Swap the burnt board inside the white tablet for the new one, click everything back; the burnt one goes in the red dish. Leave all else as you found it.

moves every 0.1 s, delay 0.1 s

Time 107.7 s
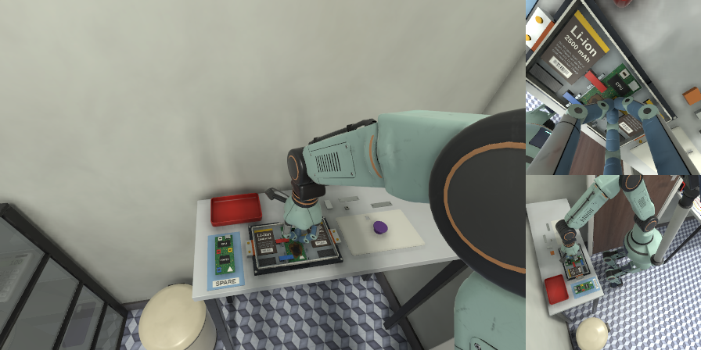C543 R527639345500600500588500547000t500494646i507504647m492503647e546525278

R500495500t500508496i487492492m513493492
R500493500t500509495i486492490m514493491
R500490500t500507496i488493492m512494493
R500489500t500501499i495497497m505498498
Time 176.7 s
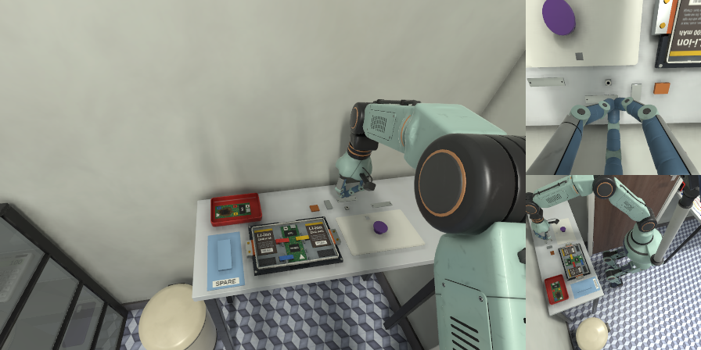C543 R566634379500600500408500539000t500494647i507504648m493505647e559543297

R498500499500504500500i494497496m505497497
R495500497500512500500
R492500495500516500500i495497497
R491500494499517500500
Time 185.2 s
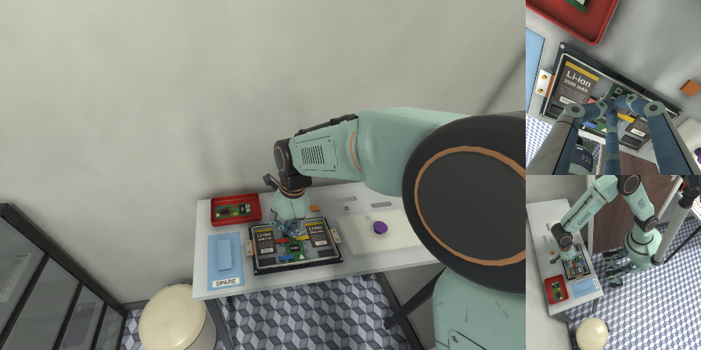C543 R520638350500600500599500514007t500492645i513505646m487505646e543528281

R502506501499500505500
hold
R500500500i492498497
hold
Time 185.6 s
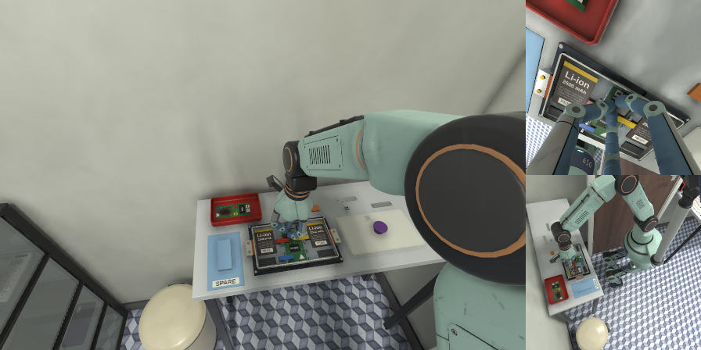C543 R520640350493600499599507514006t500494644i513505646m487504646e544529282

hold
R500501500m509498496
R500503500
R500505500
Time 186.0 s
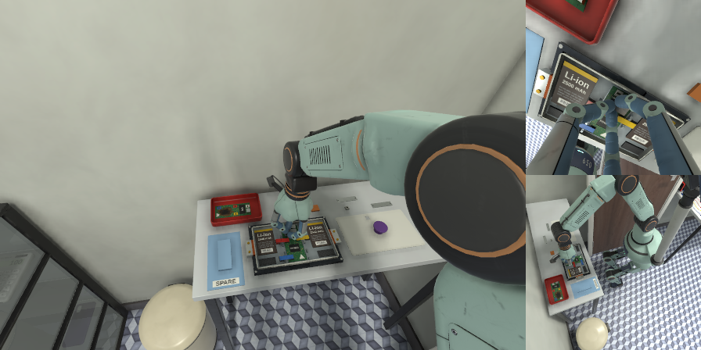C543 R521640350493600499599507514006t500494644i513504646m487504646e544529282

R500508500
R500510500
R499512500
R499513500
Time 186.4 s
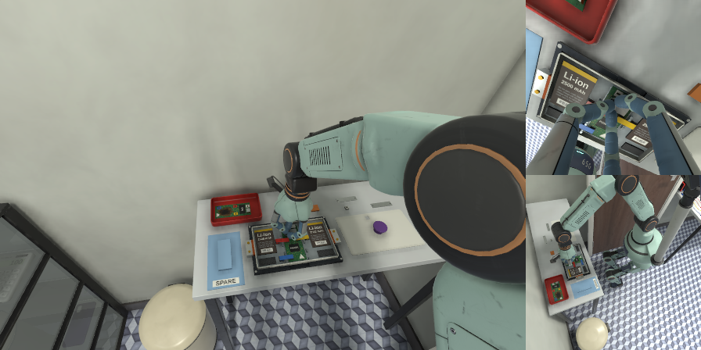C543 R521641351493600500599507514006t500494643i512504645m487504646e544529283

R500515500499499500500
R500516500499496500500
R500515500499495500500
R500515500499503499500
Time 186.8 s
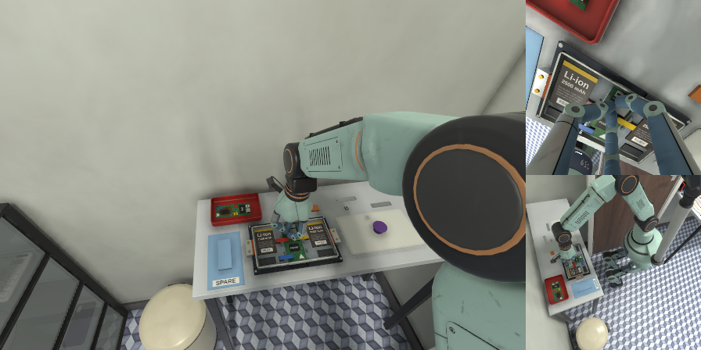C543 R520641351493600500598507517006t500495643i512504645m486504645e544529283

R500515500499510499500
R500515500499505500500
R500515500499497500500
R500512500
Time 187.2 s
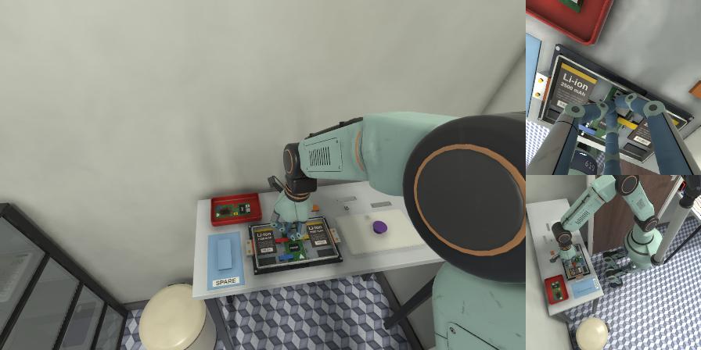C543 R520641351492600500599508511005t500495642i513504645m487504645e544529283

R500509500
R500506500
R500504500
R500501500
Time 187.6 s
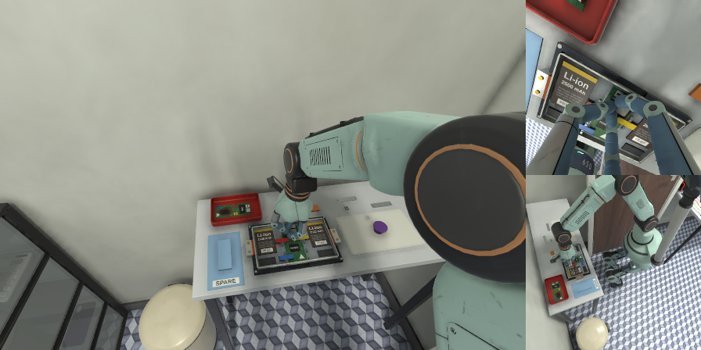C543 R521641351493600499599507514005t500495643i513504645m487504645e544529282

R500498500
hold
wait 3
Rt500496501i495500498m505500498
Rt500492503i499503500m501503500
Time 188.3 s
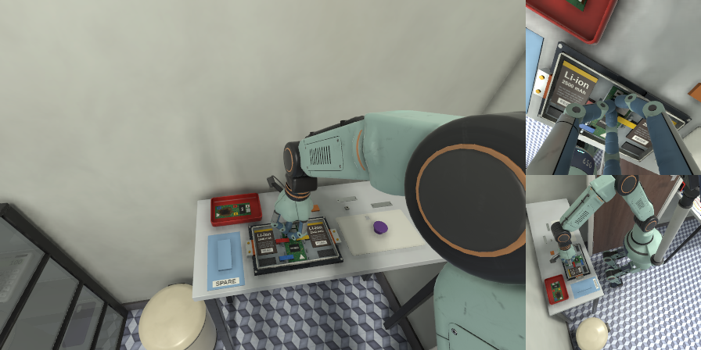C543 R521640350493600499599507514005t500494643i513504646m487504646e544529282

Rt500490503i502504501m499504501
Ri502504501m499504501
Rm498503501
R501497501500499500500m499501500
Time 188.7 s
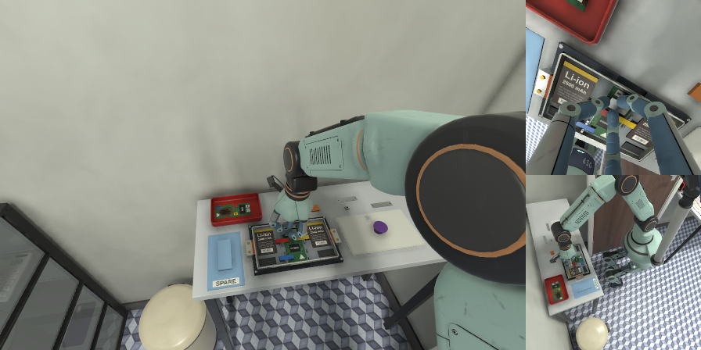C543 R521640350493600499599507514014t500485647i513507646m487507646e544529282

R503487504500497500500
R506481508500490500500
R510486512500474499500
R512493515500461499500
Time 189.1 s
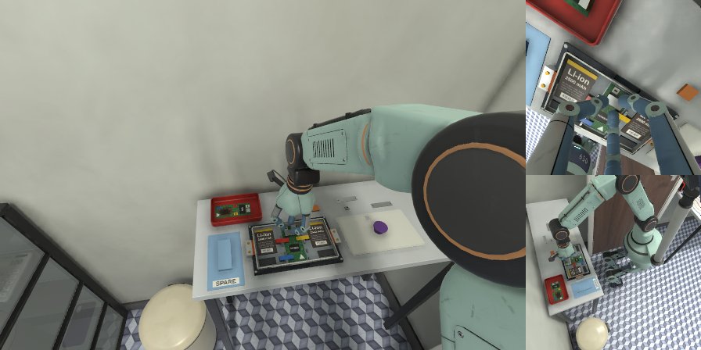C543 R522635352493600499597507521017t500484647i514508647m486508647e545528281

R511497515500456499500
R510499513501454500500
R510500511501454500500
R509499511501454499500
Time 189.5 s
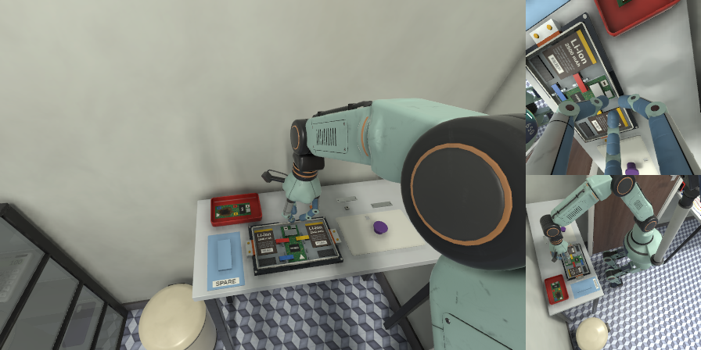C543 R527633358496600496566506575017t500484647i514508647m486508647e546531285

R508500511501454500500
R508500510501455500500
R509499509501454500500
R508500509501454500500
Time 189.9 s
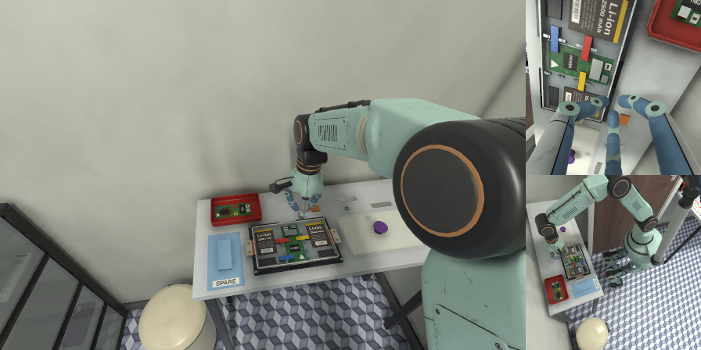C543 R531633363500600496502504600017t500484647i514508647m486508647e546534288

R508500510501455501500
R508500511501456501500
R509499511501454501500
R509499510501454501500
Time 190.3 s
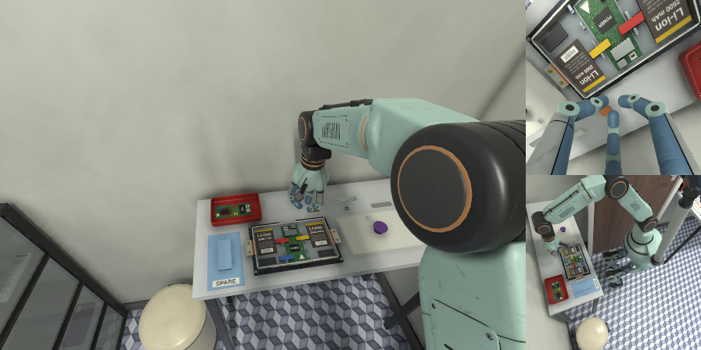C543 R535633367501600498438502578017t500484647i514508647m486508647e547535290

R510499512501454501500
R511500513500455501500
R512500515500456501500
R511500514500462501500
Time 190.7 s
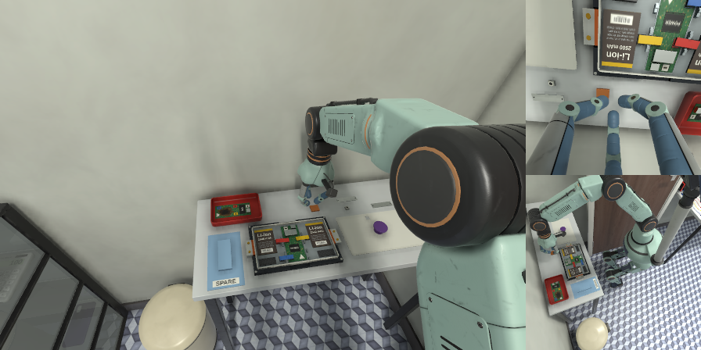C543 R539632372501600499402501521017t500484647i514508647m486508647e548538292

R506500507501480500500
R502500501501494500500
R500499500
hold
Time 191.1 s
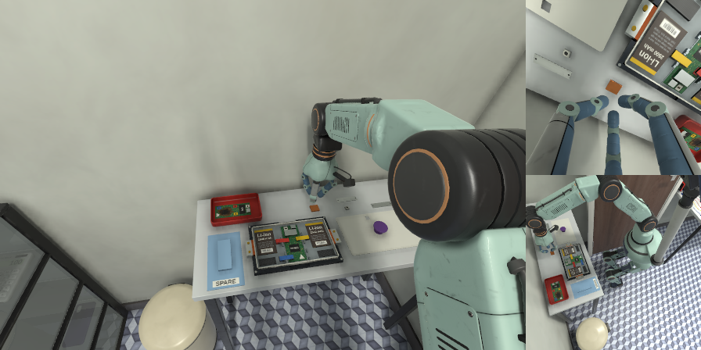C543 R542632376500600500401500485017t500484647i514508647m486508647e550540294

hold
R502508498t500495500i504502500m496502500
R504515496
R504520496
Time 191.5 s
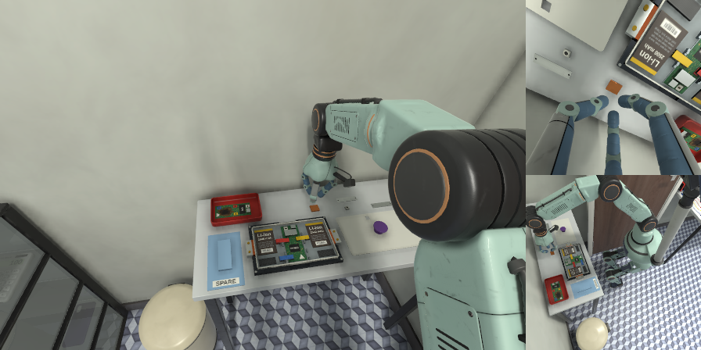C543 R543633376500600500401500486019t500482647i515509647m485509646e550540295

R504520496i502501500m498501500
R502518497
R501512499
R500506500
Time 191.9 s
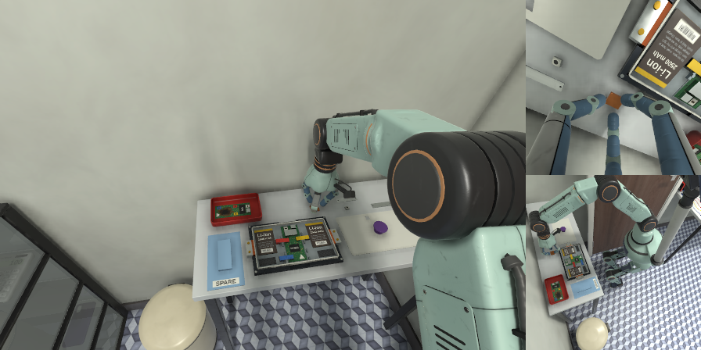C543 R544642374500600500401500486026t500479647i518511647m482510646e550542296

hold
hold
hold
Rt500505500i495497500m504498500
hold
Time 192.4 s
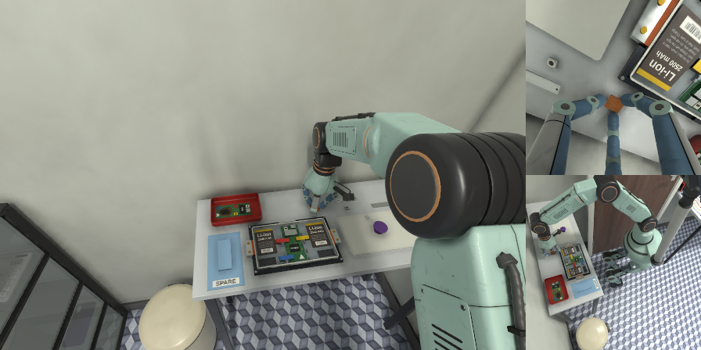C543 R544643374500600500401500486027t500479647i519511647m481511647e550542296

Rt500505500i495497500m504498500
Rt500501500i498499499m501500500
Rt500504498i494497497m505497497
Rt500506497i491496495m508496496
R500499500i492496496
